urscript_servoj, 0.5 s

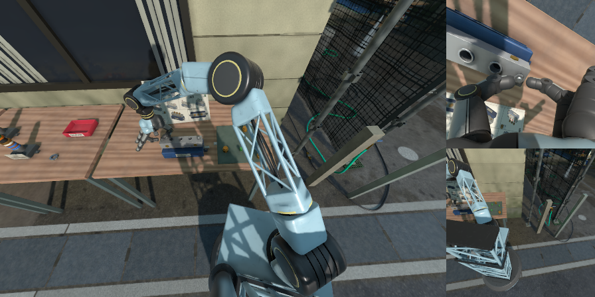R joints -37 52 41 78 -35 64 -46, 449 691 958, 0 0 -100, -63 78 0, 19, tips 0 -22 158, 30 125 157, 0 20 160, -30 122 159. Torso joints 486. Base. Camera 10 221 1626, 56 13 -82, 23 -97 0
servoj([-0.6434, 0.9019, 0.7197, 1.3602, -0.6141, 1.1103, -0.8051])
rq_move(223)
set_thumb([0.000, -0.022, 0.158])
set_index([0.030, 0.125, 0.157])
set_middle([0.000, 0.020, 0.160])
set_ring([-0.030, 0.122, 0.159])
set_torso([0.486])
set_base([0.000, 0.000, 0.0000])

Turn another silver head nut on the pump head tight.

servoj([-0.5547, 0.9730, 0.9024, 1.3661, -0.7742, 1.1733, -1.6432])
set_ring([-0.030, 0.125, 0.156])
